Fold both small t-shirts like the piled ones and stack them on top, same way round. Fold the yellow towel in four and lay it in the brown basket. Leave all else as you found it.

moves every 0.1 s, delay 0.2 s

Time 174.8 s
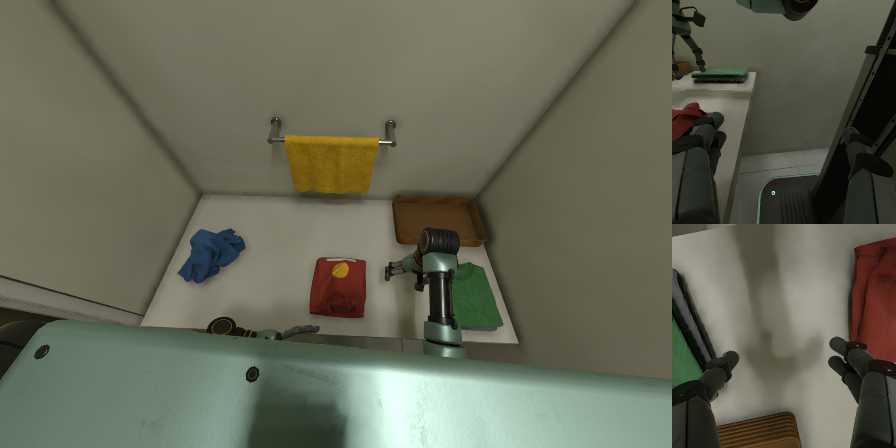C557 R558676313495600498402495518100t500441646i512557647m488558646e552630235 L479677257595522479478500402126t500574646i512427647m488427647e417618206 E505557

hold
R501499499
hold
R500500499501500500500
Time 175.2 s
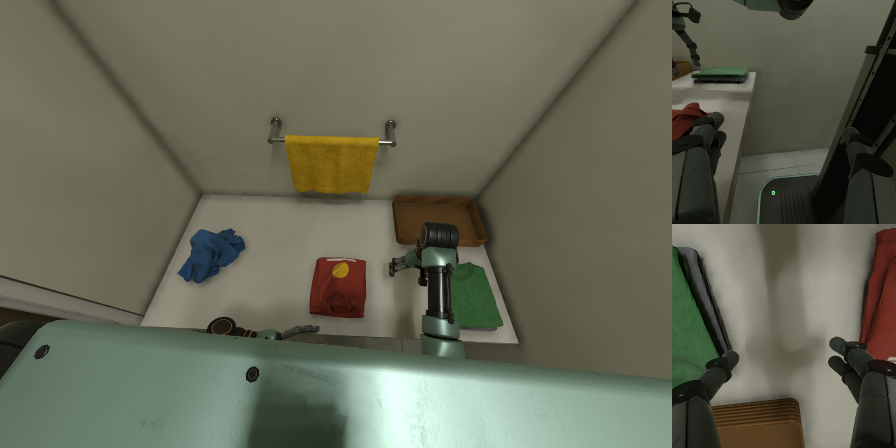C557 R560675315500600500401500515100t500441646i512557647m488558646e551630238 L479677257595522479478500402126t500574646i512427647m488427647e417618206 E505557

R500500499
B499503501
B498513502
B495527503
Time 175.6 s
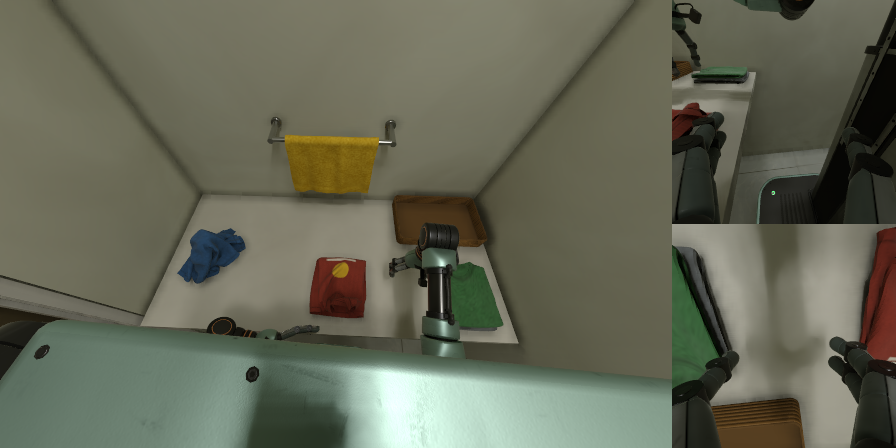C557 R560675315500600500401500515100t500441646i512557647m488558646e551630238 L479677257595522479478500402126t500574646i512427647m488427647e417618206 E505557

B493542505
B491553507
B490560508
B489562507
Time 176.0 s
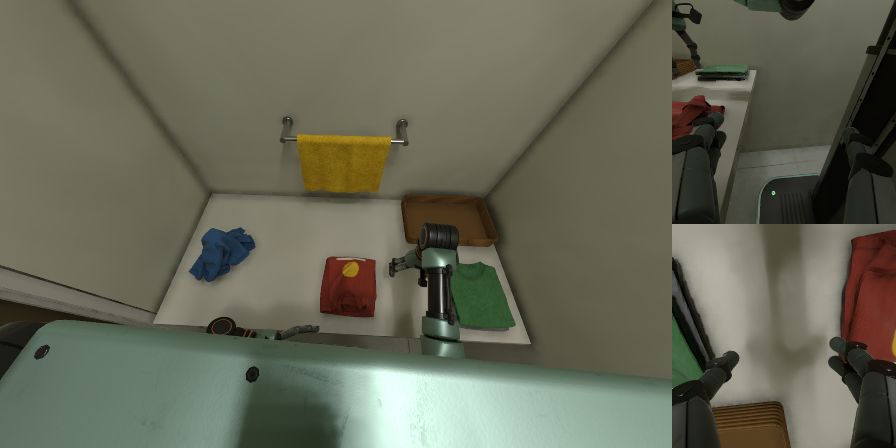C557 R559675315500600500401499515100t500441646i512557647m488558646e551630237 L478677257595523479478500402126t500574646i512427647m488427647e418618206 E505557

B489562507
L502499499 B490556507
B491547506
B494535505
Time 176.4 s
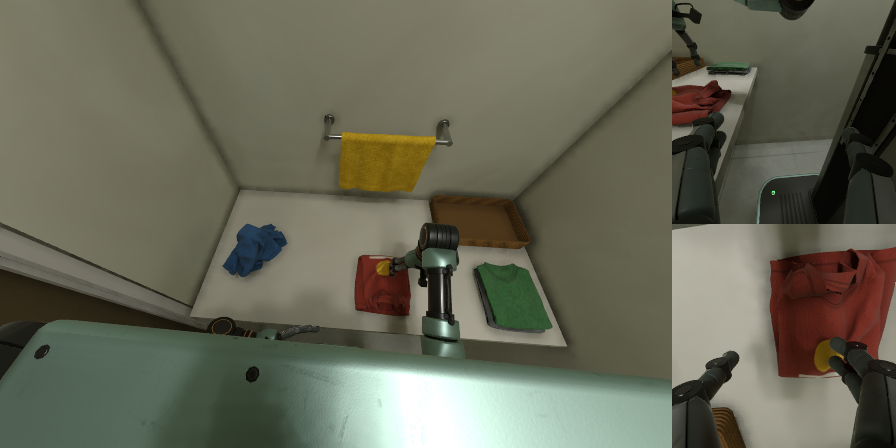C557 R561675315500600500401500515100t500441646i512557647m488558646e555630238 L480677257595522479478500402126t500574646i512427647m488427647e421618206 E505557

B496522503
hold
hold
hold
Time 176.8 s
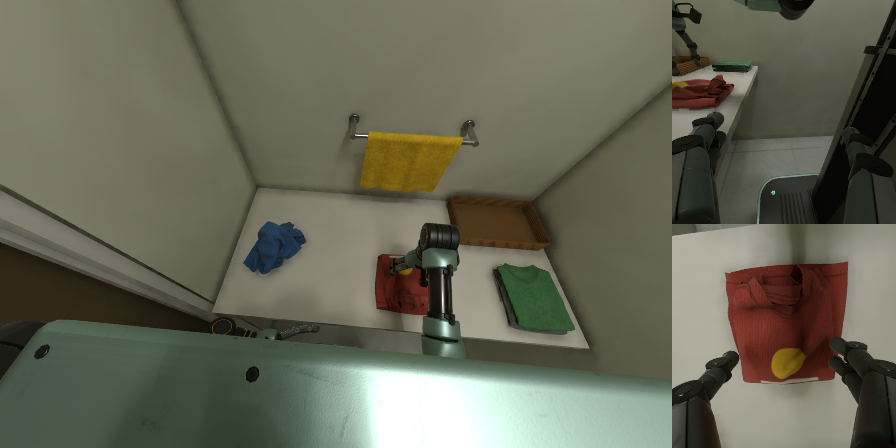C557 R562675315501600500401501515100t500441646i512557647m488558646e554630238 L480677257595522479478500402126t500574646i512427647m488427647e420618206 E505557

hold
hold
hold
hold
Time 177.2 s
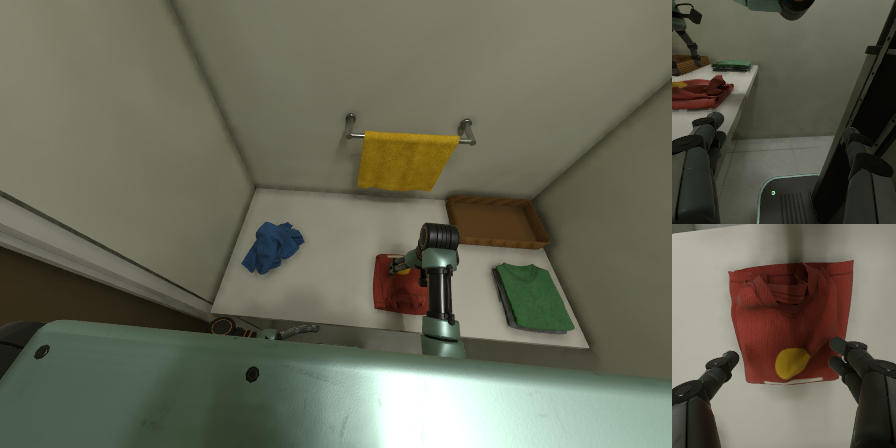C557 R560675315500600500401500515100t500441646i512557647m488558646e550630237 L479677257595523479478500402126t500574646i512427647m488427647e416618206 E505557

hold
hold
R501505499
R499510500
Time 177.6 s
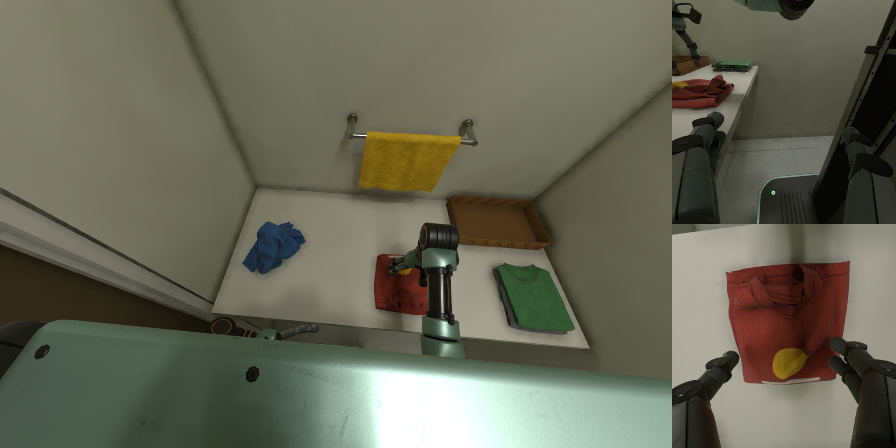C557 R560675315500600500401500515100t500441646i512557647m488558646e551630238 L479677257595522479478500402126t500574646i512427647m488427647e417618206 E505557

R498516500
R498519500
R499521500
R499521500
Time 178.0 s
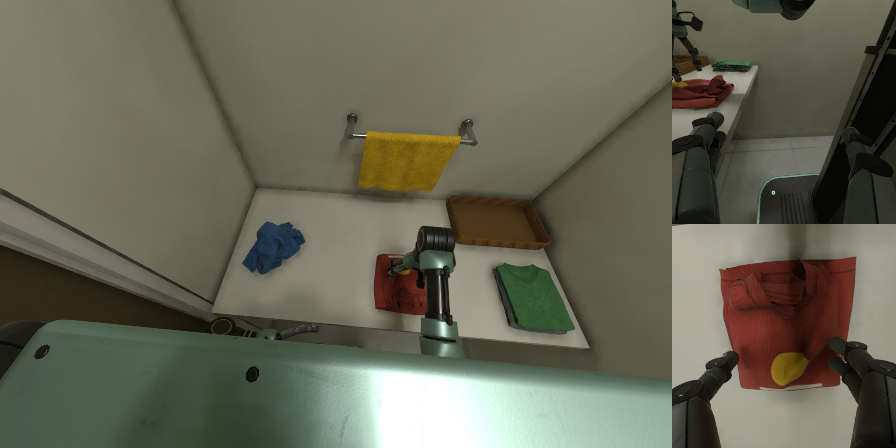C557 R560680316500600500401500515100t500441646i512557647m488558646e551630237 L479677257595522479478500402126t500574646i512427647m488427647e417618206 E505557

R499517500
R499512500
R499505500
hold
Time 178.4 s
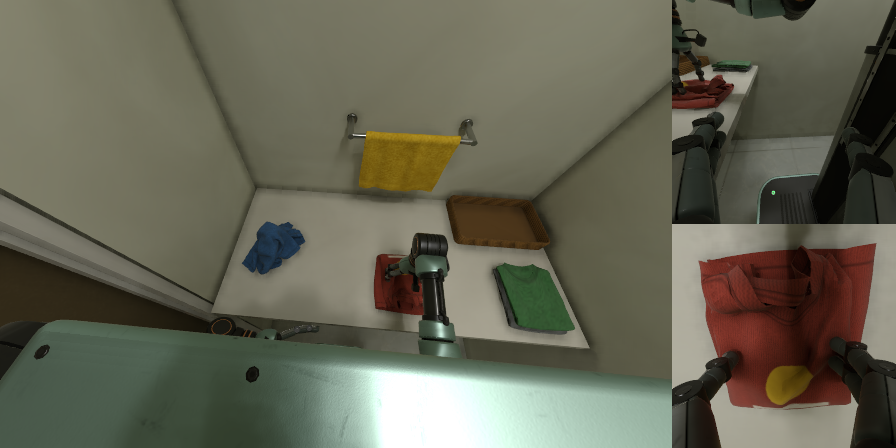C557 R559688316500600500401500515100t500441646i512557647m488558646e551630237 L479677257595522479478500402126t500574646i512427647m488427647e417618206 E505557

hold
hold
hold
hold
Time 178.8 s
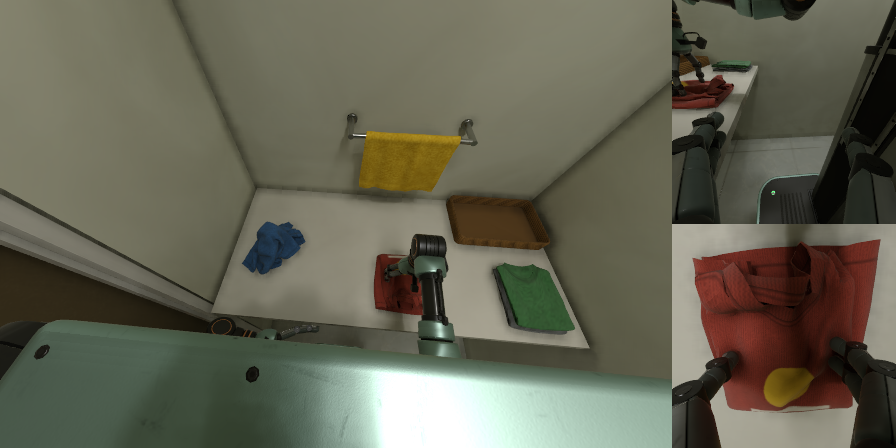C557 R559689316500600500401500515100t500441646i512557647m488558646e551630237 L479677257595522479478500402126t500574646i512427647m488427647e417618206 E505557

R500499499
hold
hold
hold
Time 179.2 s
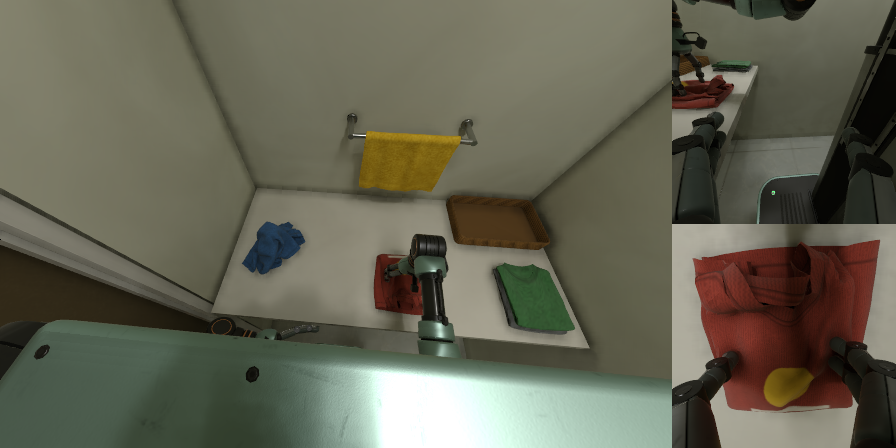C557 R559689316500600500401500515100t500441646i512557647m488558646e551630237 L479677257595522479478500402126t500574646i512427647m488427647e417618206 E505557

R501501499
R501503499
R500504499
R500504499
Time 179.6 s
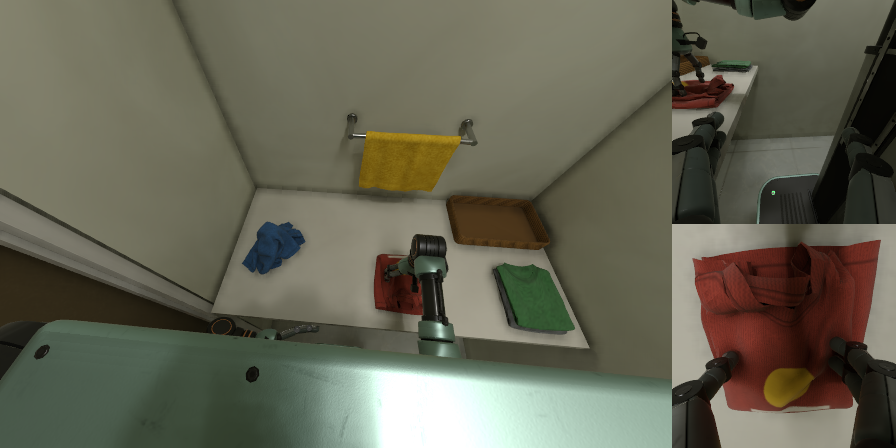C557 R559689316500600500401500515100t500441646i512557647m488558646e551630237 L479677257595522479478500402126t500574646i512427647m488427647e417618206 E505557

R500504499
R500505500
R500505500
R500504499
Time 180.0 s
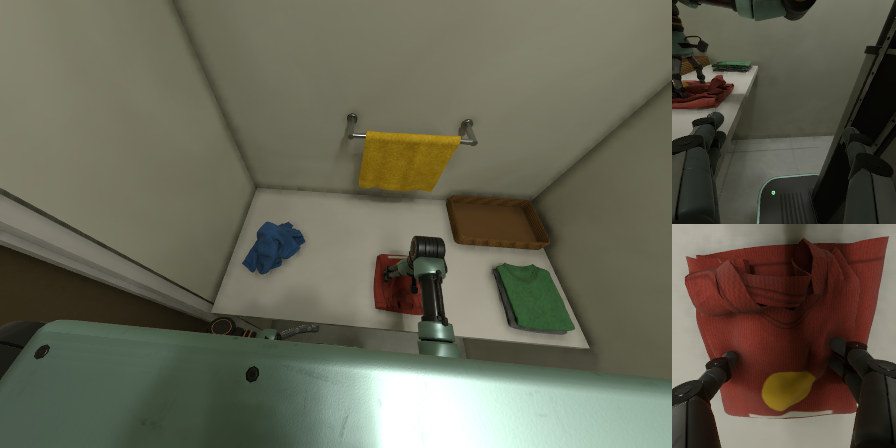C557 R559691316500600500401500515100t500441646i512557647m488558646e551630236 L479677257595522479478500402126t500574646i512427647m488427647e417618206 E505557

R500499499i500501500
hold
hold
hold
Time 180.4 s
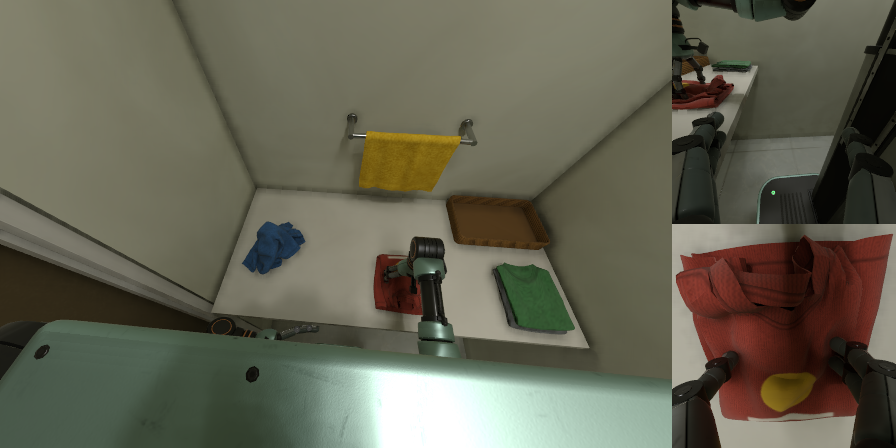C557 R559692316500600501401500515100t500441646i512558647m488558646e551630237 L479677258595522479478500402126t500574646i512427647m488427647e417618206 E505557

hold
Rm500500501
hold
hold
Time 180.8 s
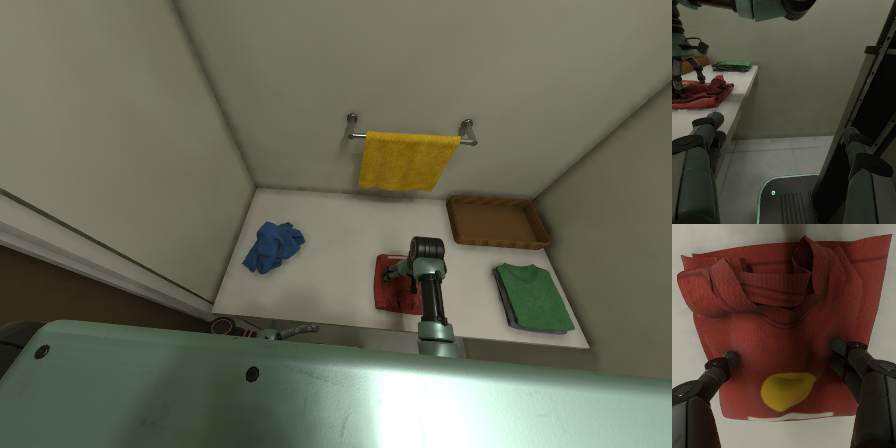C557 R559692316500600500401500515100t500441646i512558647m488558646e551630237 L479677258595522479478500402126t500574646i512427647m488427647e417618206 E505557

Rt500501500i500501500
R501501500
hold
hold
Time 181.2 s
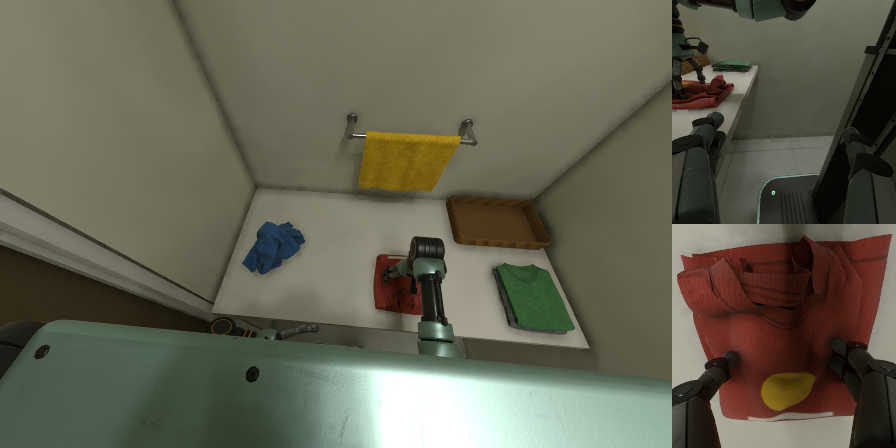C557 R559692316500600500401500515100t500441645i512558647m488558647e551630237 L479677257595522479478500402126t500574646i512427647m488427647e417618206 E505557

Rm500500499
hold
hold
hold
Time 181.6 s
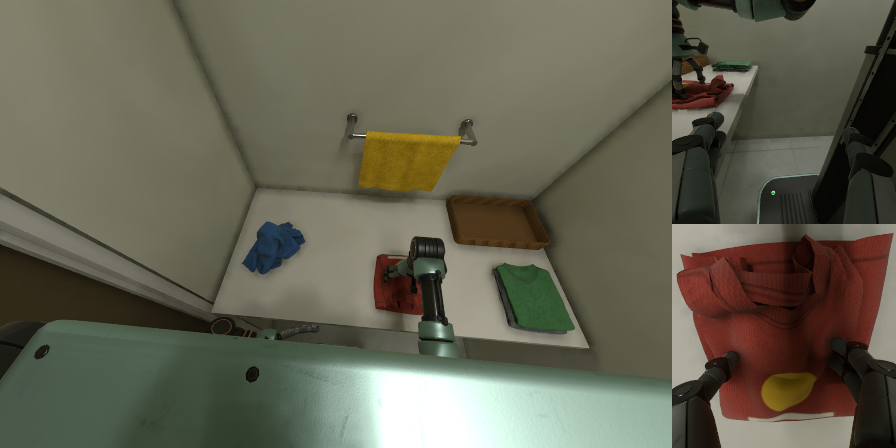C557 R559692316500600500401500515100t500441645i512558647m488558647e552630237 L479677258595522479478500402126t500574646i512427647m488427647e417618206 E505557

hold
hold
R501501499500504500500
R502501497499511500500t500499500
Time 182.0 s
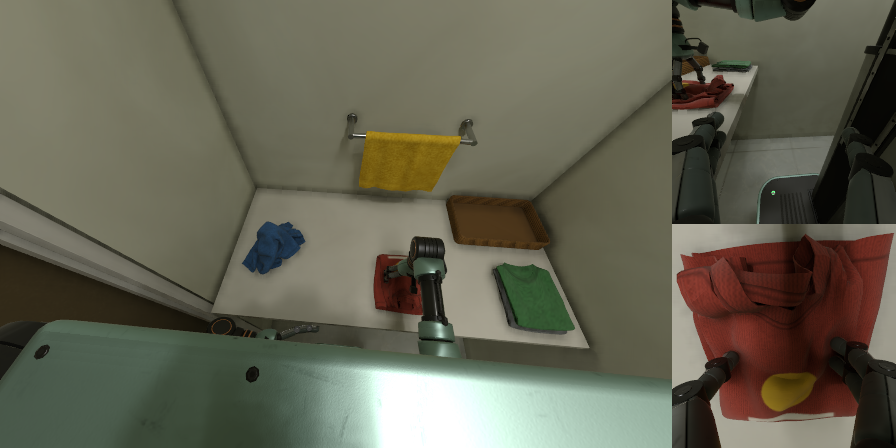C557 R559692316500600500401500515100t500441645i512558647m488558646e552630237 L479677258595522479478500402126t500574646i512427647m488427647e417618206 E505557

R503500496499516500500
R505500496500517500500
R506501495500518500500m500499501
R506501495500518500500
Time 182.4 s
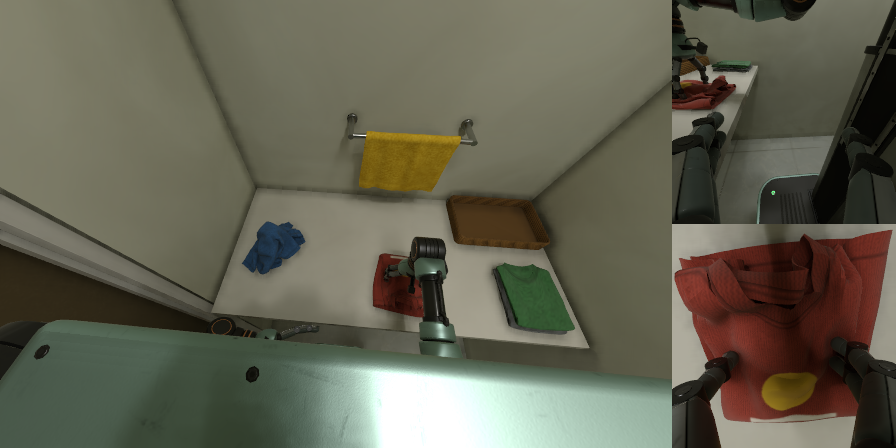C557 R560692315500600499405500530101t500441645i512559647m488559646e552630236 L479677257595522479478500402126t500574646i512427647m488427647e417618206 E505557

R505501495500518500500i500499500
R505501495500518500500m500498500
R506501495500518500500m500498500
R506501495500517499500
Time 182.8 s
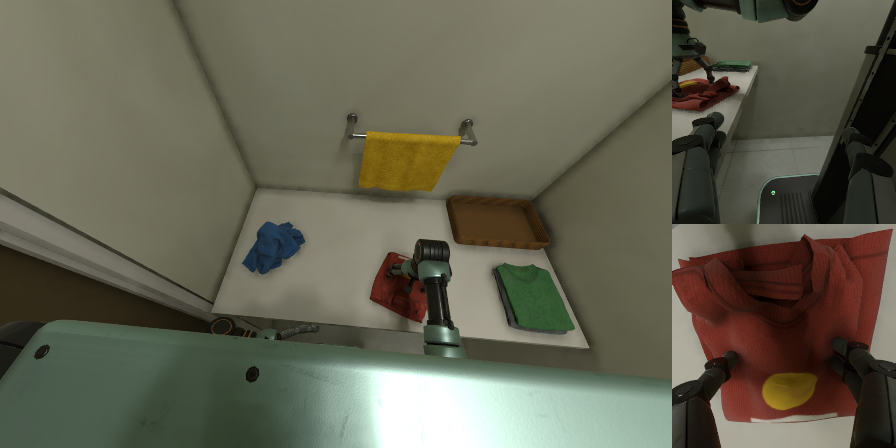C557 R562692313499600500415499552101t500441645i512559646m488559647e554631235 L479677258595522479478500402126t500574646i512427647m488427647e417618206 E505557

R506501495500517499500
R505501495500518500500
R505501495500518500500
R505501495499518500500
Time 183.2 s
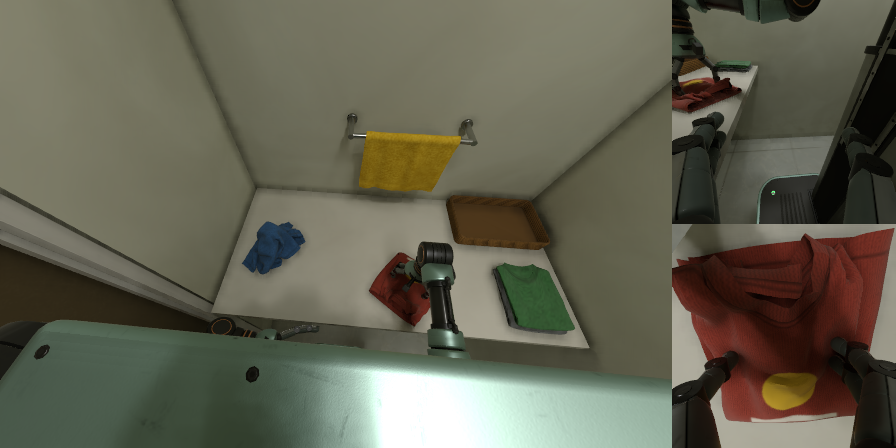C557 R564692312500600500430500571100t500441645i512558646m488558647e556631233 L479677258595522479478500402126t500574646i512427647m488427647e417618206 E505557

R505501495499514500500
R503501497
Ri500499501
hold
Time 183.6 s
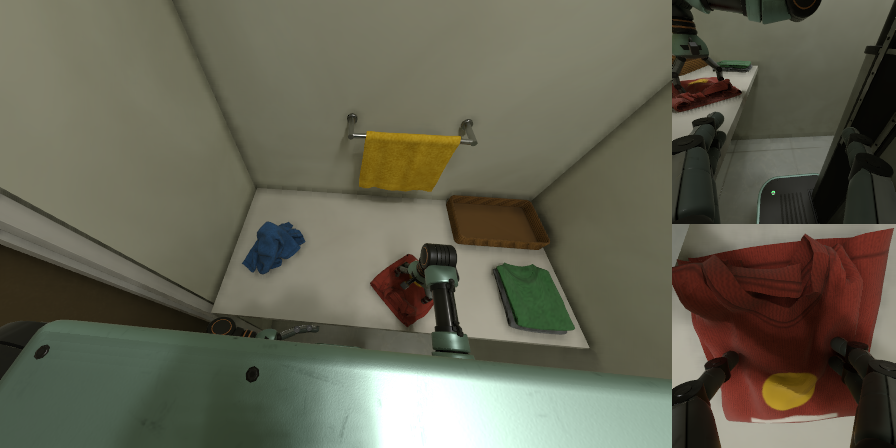C557 R565692310499600500446500584100t500441645i512558646m488558647e558631232 L479677258595522479478500402126t500574646i512427647m488427647e417618206 E505557

hold
R502501499500505499500
R504501499500513499500
R506501499500518499500
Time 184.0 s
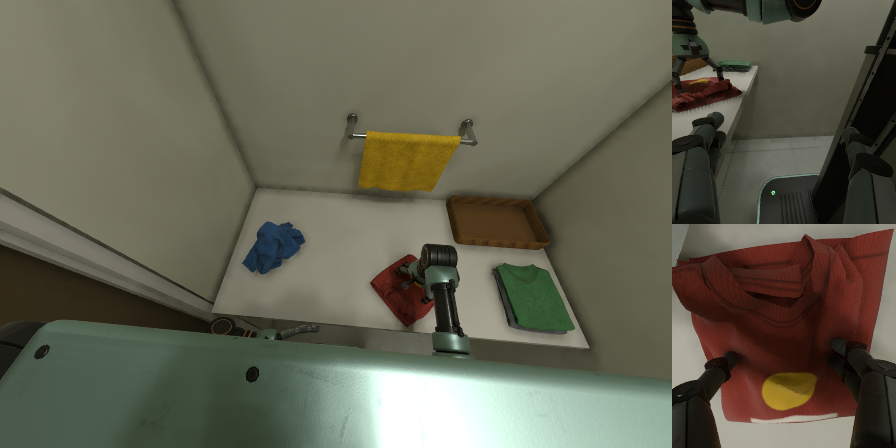C557 R565692310499600500447500585100t500441645i512558647m488558647e558631231 L479677258595522479478500402126t500574646i512427647m488427647e417618206 E505557

R507501499500520499500i500499500
R507501499500520500500
R506501499500520500500
R507501498500520500500t500501500
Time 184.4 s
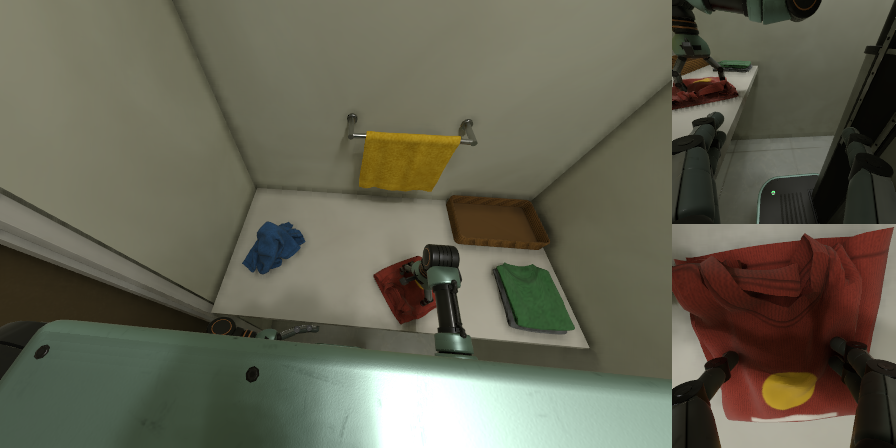C557 R567692310500600500469500595100t500441645i512558647m488558647e559631231 L479677258595522479478500402126t500574646i512427647m488427647e417618206 E505557

R506501498499520500500
R506501498499520500500i500499499
R506501499500520500500
R507501499500520499500
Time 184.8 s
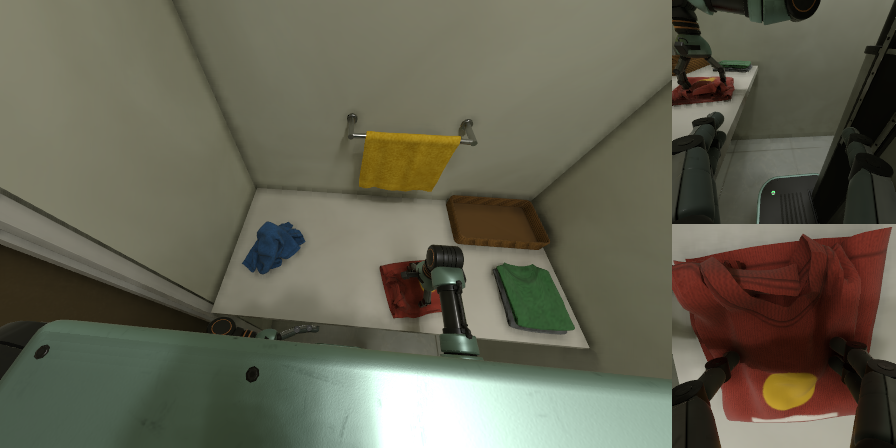C557 R569692310500600500496500600099t500441645i512558647m488558647e562631231 L479677258595522479478500402126t500574646i512427647m488427647e417618206 E505557

R507501498500520499500t500499500
R506501498500520500500i500501500m500500501
R506501498500520500500i500501501
R506501498500520500500
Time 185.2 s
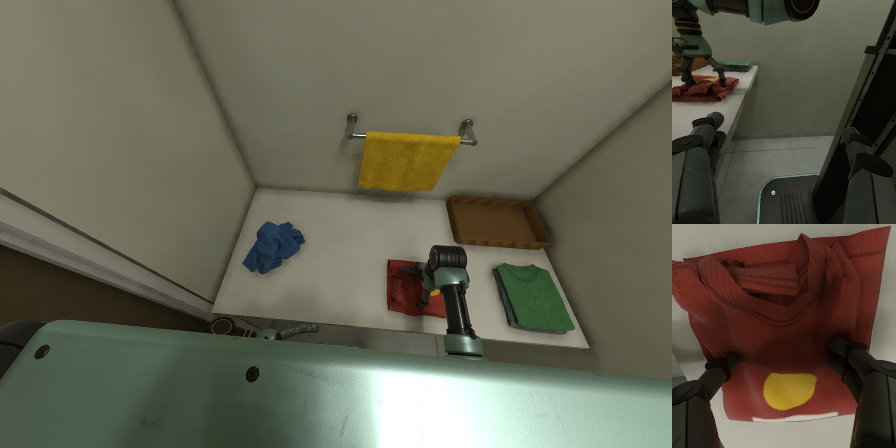C557 R572692309501600500524500597099t500441645i512557646m488557647e564631230 L479677258595522479478500402126t500574646i512427647m488427647e417618206 E505557

R506501498500520500500
R506501498500520500500m500500499
R506501497500520500500
R506501497500520500500
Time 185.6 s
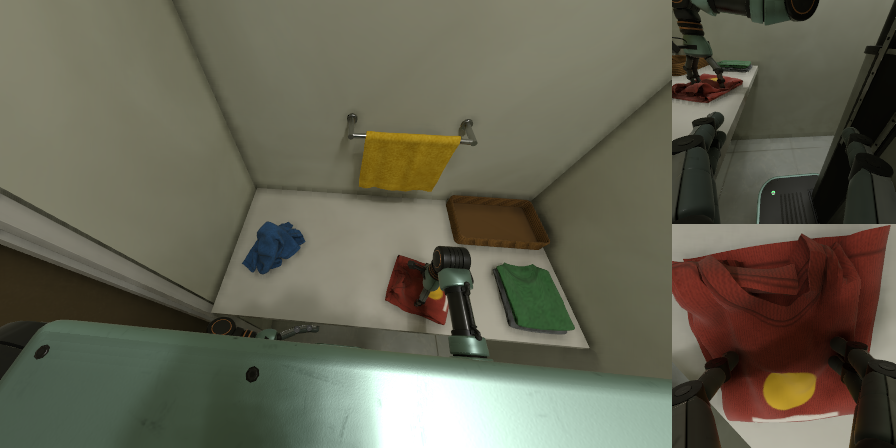C557 R574692309501600500550499587100t500441645i512558647m488558647e566630230 L479677258595522479478500402126t500574646i512427647m488427647e417618206 E505557

R506501497499520500500
R506501497499520500500
R506501497500520500500
R506501497500520500500i500501500
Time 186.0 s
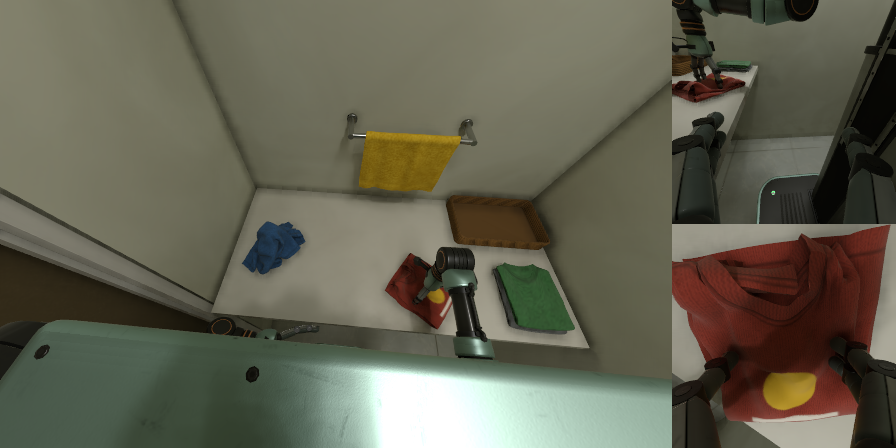C557 R576692308501600500571500570100t500441645i512558647m488558646e569630229 L479677258595522479478500402126t500574646i512427647m488427647e417618206 E505557

R506501496500520500500
R506501496500520500500
R506501496500520500500
R506501496500520500500
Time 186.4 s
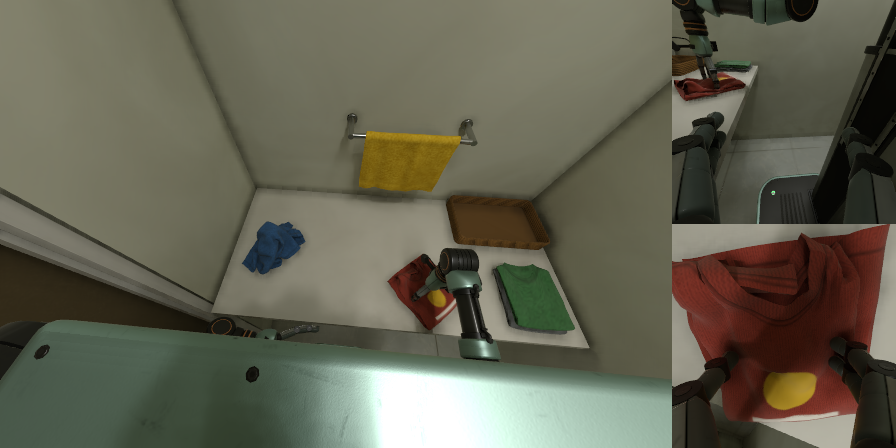C557 R578692307501600500588499548100t500441645i512558647m488558646e571630228 L479677258595522479478500402126t500574646i512427647m488427647e417618206 E505557

R506501495500521500500
R506501495500520500500t500501500m500500501
R506501495500520500500
R506501495500520500500
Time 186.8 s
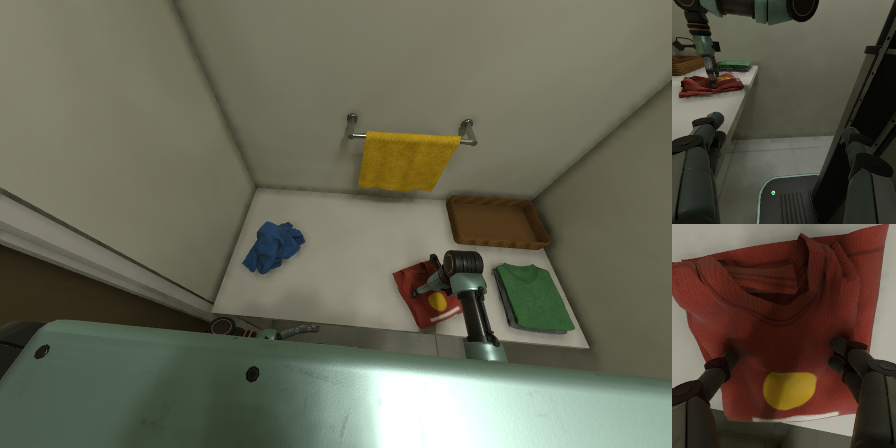C557 R580692305501600500598499521100t500441645i512558647m488558646e574629227 L479677258595522479478500402126t500574646i512427647m488427647e417618206 E505557

R506501495500520500500
R505501491500515500500
R504501485
R502501480
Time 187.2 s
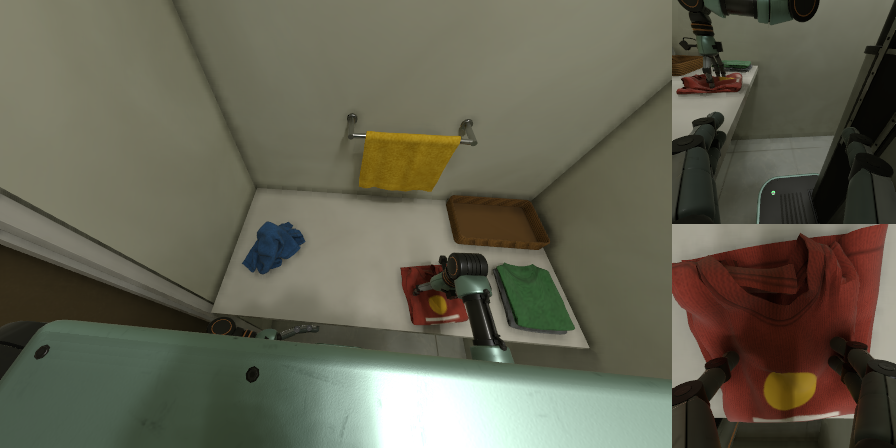C557 R583692304501600500600499494100t500441645i512558647m488558647e576629225 L479677258595522479478500402126t500574646i512427647m488427647e417618206 E505557

R500501477
R499501478t500500501m500501500
R499501480t500499501m500500499
R499501484
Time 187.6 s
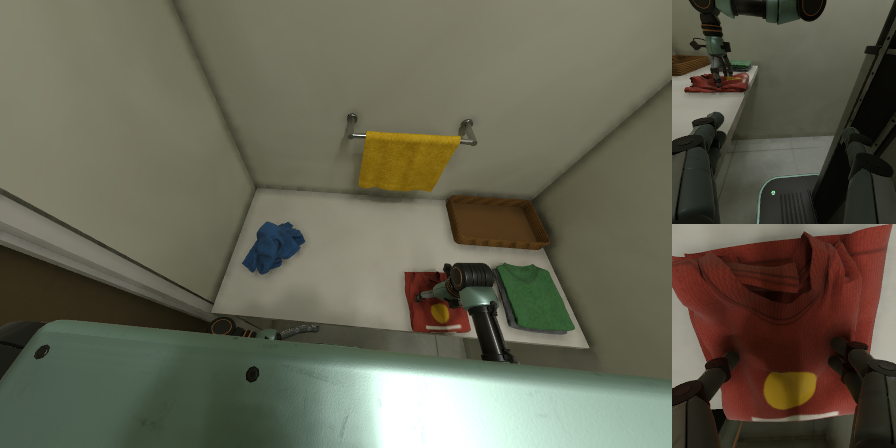C557 R583692296501600500600499491100t500441645i512558647m488558647e578627218 L479677258595522479478500402126t500574646i512427647m488427647e417618206 E505557

R499502487t500499500m500500499
R499502491
R500501495
hold
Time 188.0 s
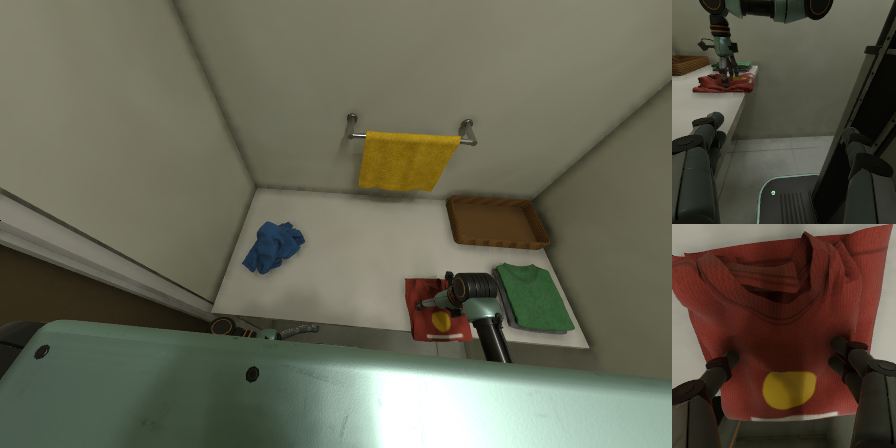C557 R582692291501600500600499491100t500441646i512558647m488558646e580625212 L479677258595522479478500402126t500574646i512427647m488427647e417618206 E505557

hold
Rt500500499
R500501498500501500500
R500501496500502501500
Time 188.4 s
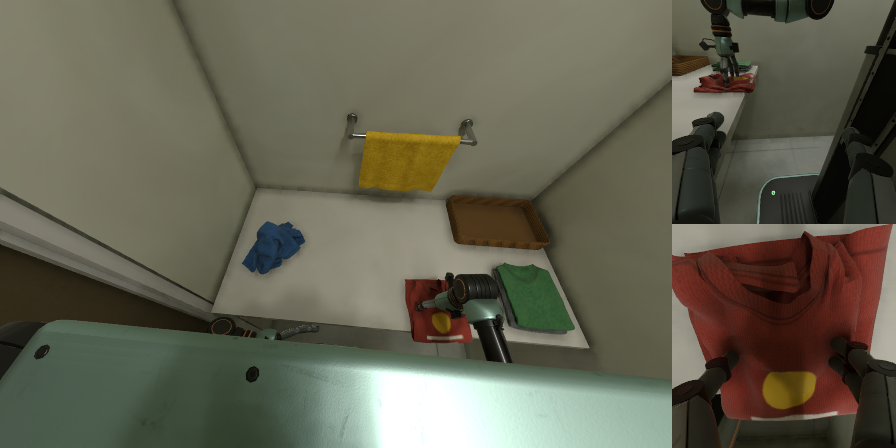C557 R582692290501600500600499491100t500441646i512558647m488558646e580625211 L479677258595522479478500402126t500574646i512427647m488427647e417618206 E505557

R500501495499503501500m500501501
R500501495499503501500
R500501496
R500501497500501500500
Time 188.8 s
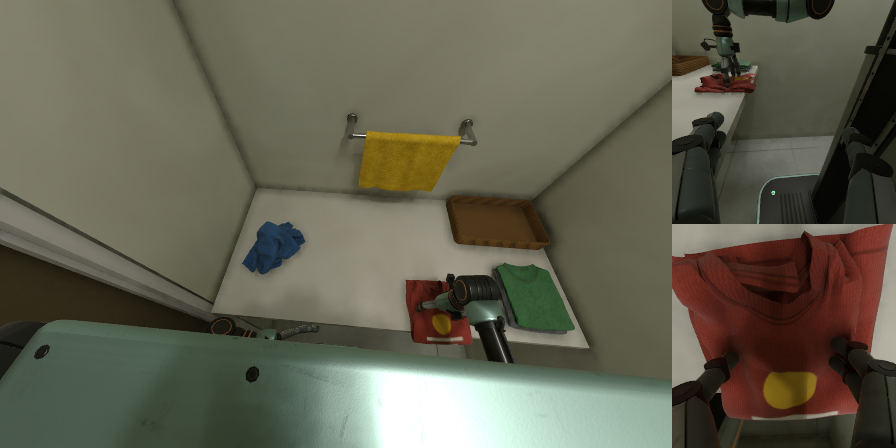C557 R582692289500600500599500488100t500441645i512558647m488559646e581625211 L479677258595522479478500402126t500574646i512427647m488427647e417618206 E505557

Ri500499500
Rt500500501m500499500
hold
hold
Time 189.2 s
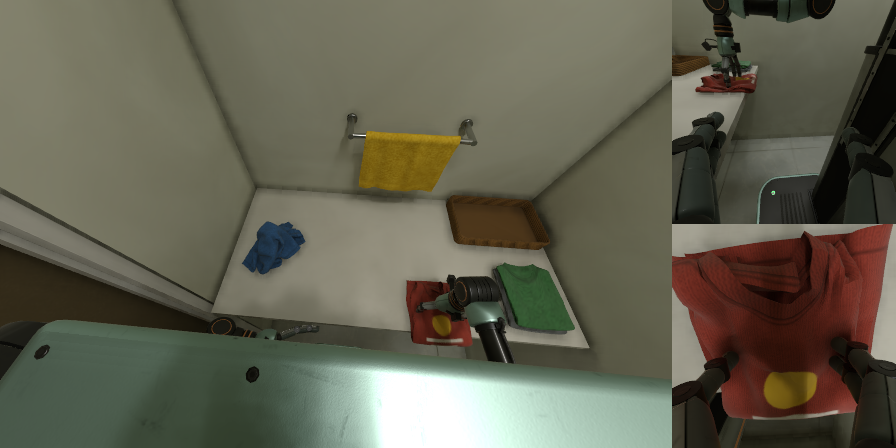C557 R582692289500600500599500487100t500441645i512558647m488559647e581624210 L479677258595522479478500402126t500574646i512427647m488427647e417618206 E505557

R500497499
R500491499t500499500
R500482499
R500475500
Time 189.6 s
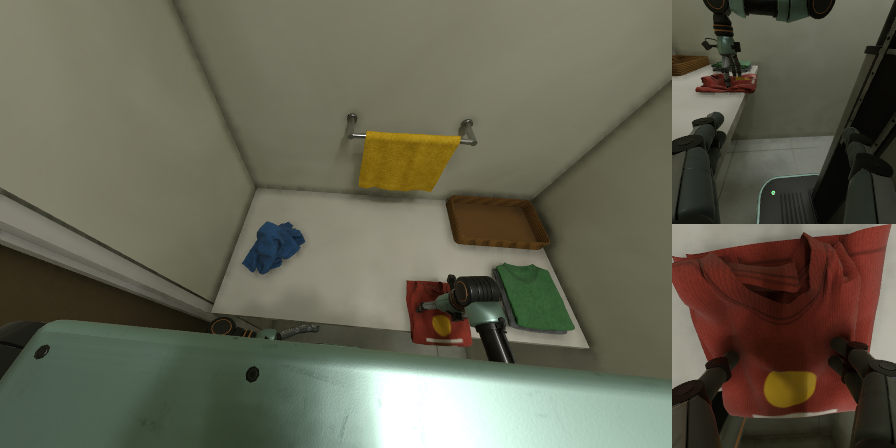C557 R582691288500600500599500487100t500441646i512558646m488558647e581624210 L479677258595522479478500402126t500574646i512427647m488427647e417618206 E505557

R500475500
R500480500
R500487499
hold
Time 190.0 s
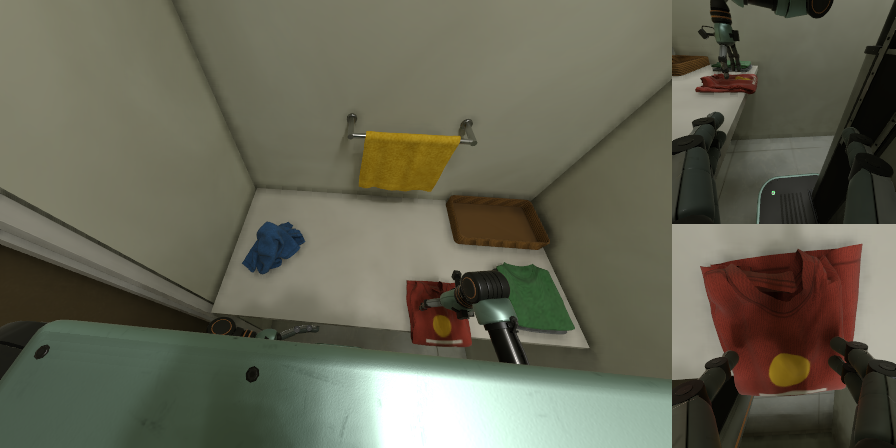C557 R582682288500600500599500487100t500440646i512558647m488558647e585623209 L479677258595522479478500402126t500574646i512427647m488427647e417618206 E505557

hold
hold
hold
hold
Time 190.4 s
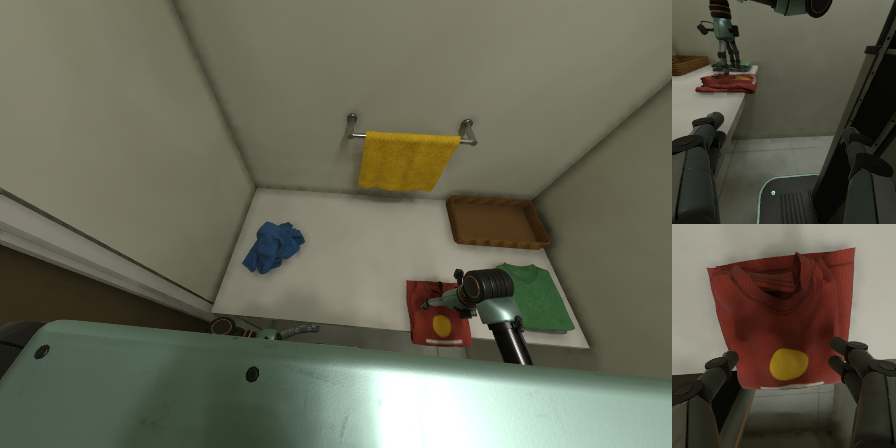C557 R582680288500600500599500487100t500440646i512558647m488558647e586622209 L479677258595522479478500402126t500574646i512427647m488427647e417618206 E505557

R500500501
hold
hold
hold
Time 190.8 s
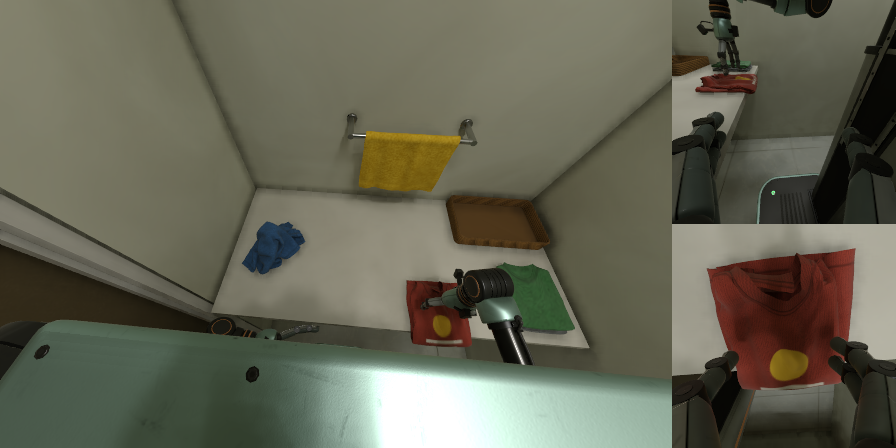C557 R582680288500600500599500487100t500440646i512558647m488558647e586622209 L479677258595522479478500402126t500574646i512427647m488427647e417618206 E505557

B497499498
B490495493
B479490487
B468485480
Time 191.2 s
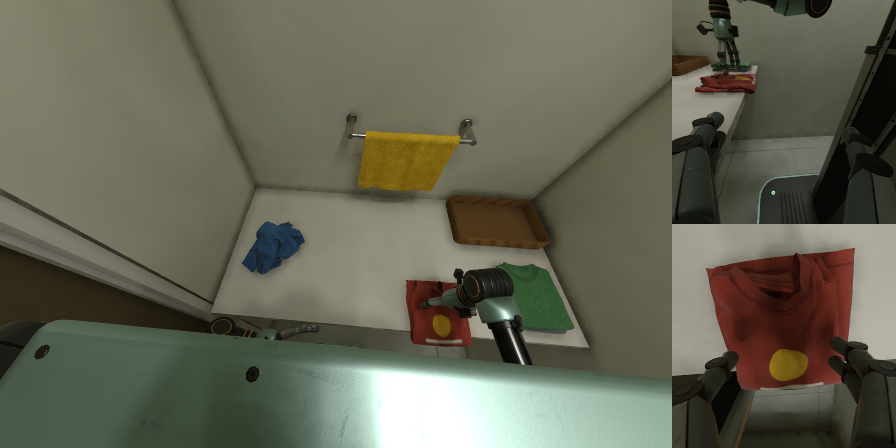C557 R582680288500600499599500487100t500440646i512558647m488558647e586622209 L479677257595522479478500402126t500574646i512427647m488427647e417618206 E505557

B459480474
B450476468
B444474465
B440473463
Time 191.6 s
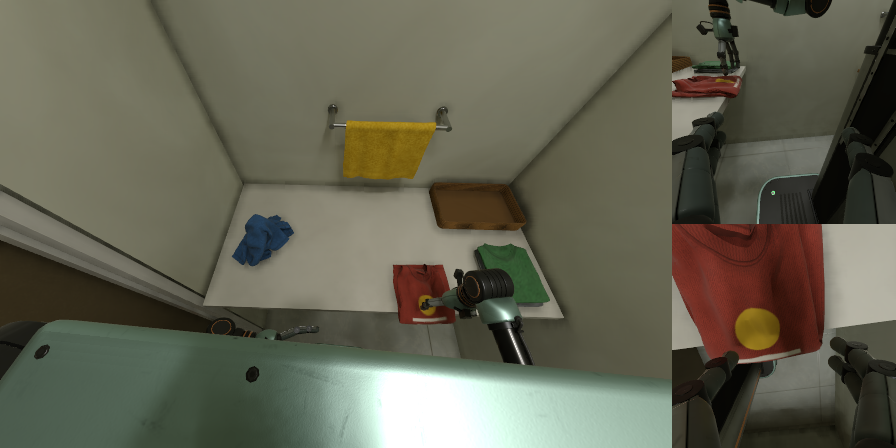C557 R582680288500600499599500487100t500440646i512558647m488558647e586622212 L479677257595522478478500402126t500574646i512427647m488427647e417617206 E505557

R499499501 B437471460
B437471459
B437471460
B442474463
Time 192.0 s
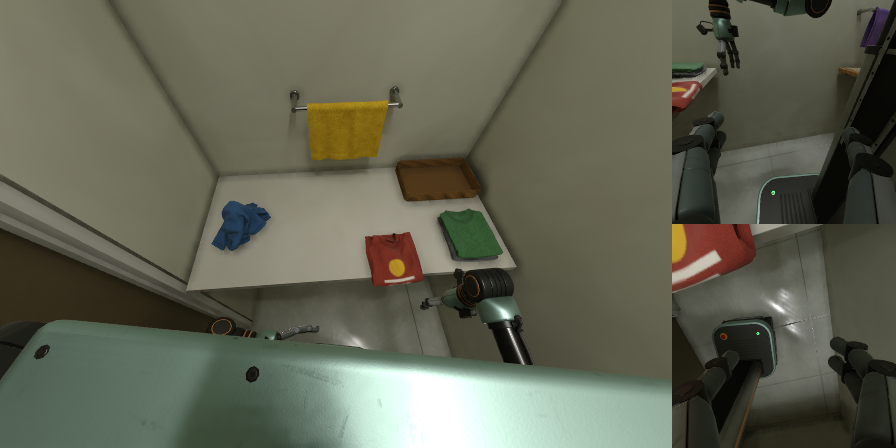C557 R582680288500600500599500487100t500440646i512558647m488558647e585622214 L479677257595522479478500402126t500574646i512427647m488427647e416618208 E505557

B447475466
B454478470
B463482476
B471487481
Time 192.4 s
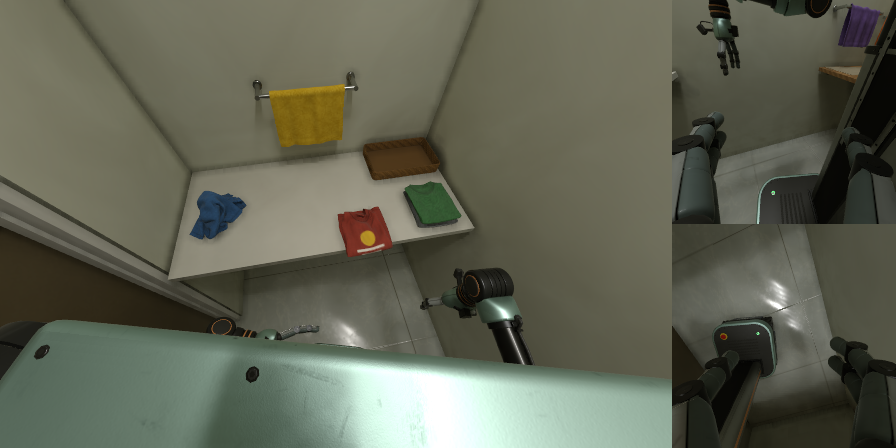C557 R582680289500600500599500487100t500440646i512558647m488558647e585622214 L479677258595523479478500402126t500574646i512427647m488427647e416618209 E505557

B483492489
B493497496
hold
hold
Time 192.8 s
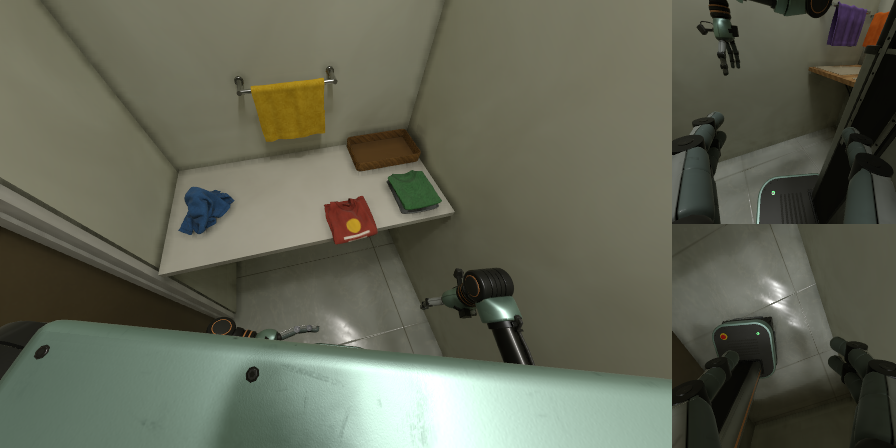C557 R582680290500600500599500487100t500440646i512558647m488558647e585622212 L479677258595523479478501402126t500574646i512427647m488427647e416618208 E505557

hold
hold
hold
hold
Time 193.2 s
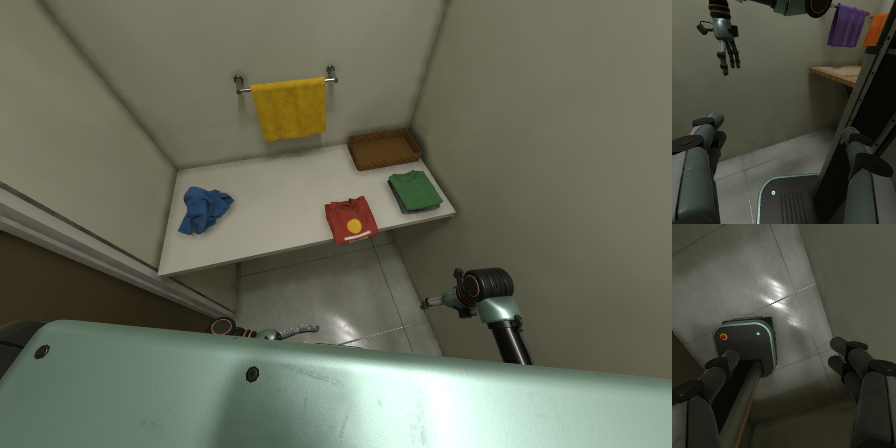C557 R582680288500600500599500487100t500440646i512558647m488558647e586622209 L479677257595522479478500402126t500574646i512427647m488427647e417618205 E505557

hold
hold
R497501503501496501500t500505500i500495500m500496500 L501502504502499500500t500496500i500505500m500505500
R494504506503492503500t500512500i500488500m500489500 L502504508504499501500t500489500i500512500m500511500
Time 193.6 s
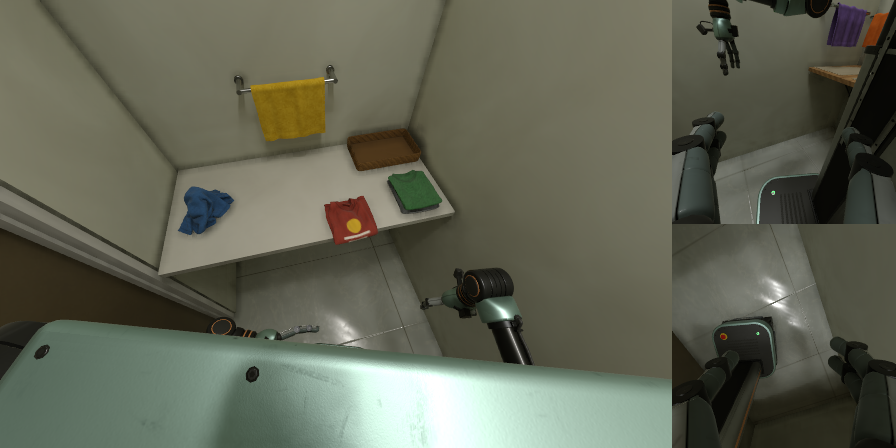C557 R582680289500600500599500487100t500440646i512558647m488558647e586622210 L479677258595522479478500402126t500574646i512427647m488427647e417618206 E505557

R490506510504488505500i500488500m500489500 L504506513507498501500t500489500
R487507512505485506500t500509500i500488500m500489500 L505507517508497501500t500490499i500511499m500510499
R486508514506483506500i500488500m500489500 L505508519509496502500t500493499i500511499m500510499
R486508514507483506500t500504500i500489500m500489500 L505508519509497502500t500494500i500511500m500510500
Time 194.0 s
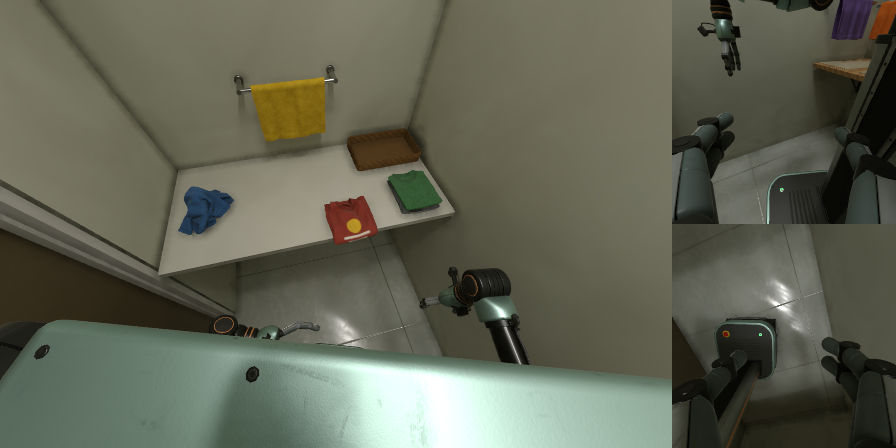C557 R579682292495600503600505499080t500451646i512548646m488549647e585623210 L480679262595524482480507402109t500564646i512438647m488437647e418619207 E505557

R486507514508483506500t500505500i500495500m500495500 L505508518510497502500t500494500i500513500m500511500
R487506513508484506500t500507500i500496500m500495500 L504508519509497502500t500494500i500513500m500512500
R486506514508484506500t500509500 L504508519509497503500t500493500i500512500m500511500
R486506514509484505500t500505499i500493499m500492499 L505507519509497503500t500492500i500511500m500512500
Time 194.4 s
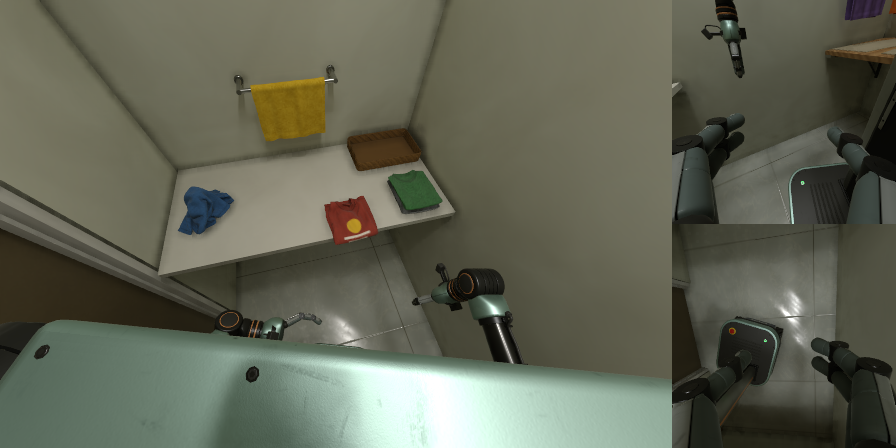C557 R573686298485598511596512524065t500456646i512537647m488539647e582624212 L482683269595529490484519403089t500557646i512451646m488449647e421621210 E505557

R486505515510484504500i500499500m500498500 L505507519510497502500t500491500i500505500m500510500
R486505515510484504500t500506499i500496500m500495499 L504507520510497502500t500491500i500504500m500505500
R487504515510485503500t500501500i500502500m500502500 L504506520510497503500t500491500i500502500m500504500
R487504515511485503500i500502500 L505506520509497503500t500491500
